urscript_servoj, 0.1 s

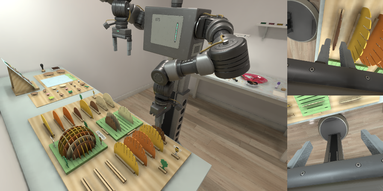R joints 120 19 -95 133 -74 24 -154, 368 -118 405, 0 0 -100, 0 -100 0, 110. L joints 83 33 -115 115 -66 -16 80, 416 227 116, -1 0 -100, 100 0 -1, 22. Torso joints 915. Base. Camera 913 555 613, -65 -58 -50, -69 72 5
servoj([2.0926, 0.3361, -1.6502, 2.3268, -1.2891, 0.4200, -2.6814]) # right
rq_move(0) # right
servoj([1.4568, 0.5687, -2.0112, 2.0077, -1.1444, -0.2862, 1.3969]) # left
rq_move(205) # left
set_torso([0.915])
set_base([0.000, 0.000, 0.0000])

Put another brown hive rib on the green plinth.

servoj([2.0930, 0.3364, -1.6494, 2.3291, -1.2885, 0.4201, -2.6792]) # right
servoj([1.4137, 0.5620, -2.0180, 1.9591, -1.1142, -0.3199, 1.3530]) # left
set_base([0.000, 0.000, 0.0006])
